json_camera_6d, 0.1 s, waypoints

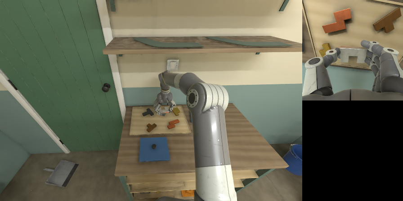R 101 75 922, 3 78 63, -99 10 -9, 77, tips 0 -48 176, 30 31 176, 0 52 178, -30 51 178. Base. Camera 735, 0 -78 -63
{"arm": {"position": [0.101, 0.075, 0.922], "rotation": [0.133, 0.621, -0.772, -0.991, 0.103, -0.087], "gripper": 0.077, "thumb": [0.000, -0.048, 0.176], "index": [0.030, 0.031, 0.176], "middle": [0.000, 0.052, 0.178], "ring": [-0.030, 0.051, 0.178]}, "base": [0.000, 0.000, 0.000]}

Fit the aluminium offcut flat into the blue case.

{"arm": {"position": [0.170, 0.075, 0.921], "rotation": [-0.365, 0.582, -0.726, -0.930, -0.198, 0.309], "gripper": 0.063, "thumb": [0.000, -0.020, 0.170], "index": [0.030, 0.032, 0.176], "middle": [0.000, 0.030, 0.176], "ring": [-0.030, 0.029, 0.176]}, "base": [0.000, 0.000, 0.000]}
